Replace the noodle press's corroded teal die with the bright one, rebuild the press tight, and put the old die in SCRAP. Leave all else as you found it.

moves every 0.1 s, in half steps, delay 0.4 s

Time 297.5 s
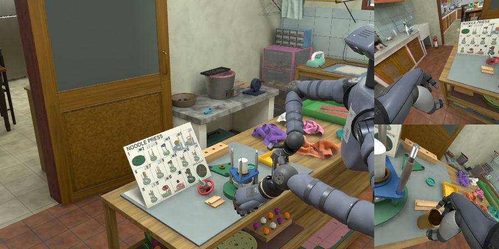C522 R596720658500600500477500597039t515510624i514584626m506544574r490540566l478539560e622639702 L541684530504591542600500491015t515474624i515432625m507457574r490460566l478461559e618646448

Rt500504500i500496500
Rt500504500i500495500
Ri500494500
Rt500504500i500494500
Rt500504500i500494500
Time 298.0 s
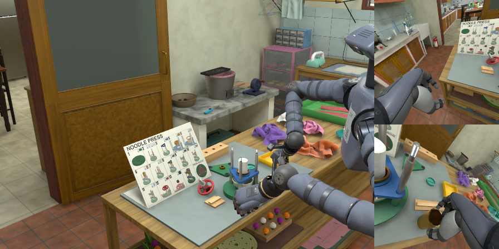C522 R596720658500600500477500597034t515513624i514580626m506544574r490540566l478539560e622639702 L541684530504591542600500491015t515474624i515432625m507457574r490460566l478461559e618646448

Rt500499500i500497500
Rt500506499i501492498m500500499r500500499l501500499
Rt501513498i502486497m500500497r500500497l501500497
Rt502519497i503482496
Rm500500497r500500497l501500497
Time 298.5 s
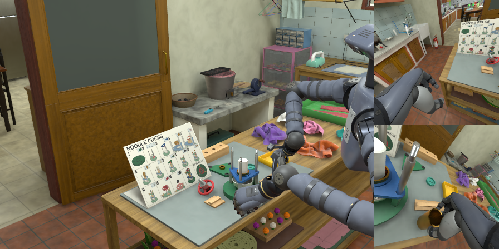C522 R596720658500600500477500597028t515516625i514575626m506543574r490540566l478539560e622639702 L541684530504591542600500491015t515474624i515432625m507457574r490460566l478461559e618646448

R500496500i502482496m500500497r500500497l501501497
R500488500m500500497e497486503
R497470500m500500497r500500497l500500498
R494452500m500500497l500500498
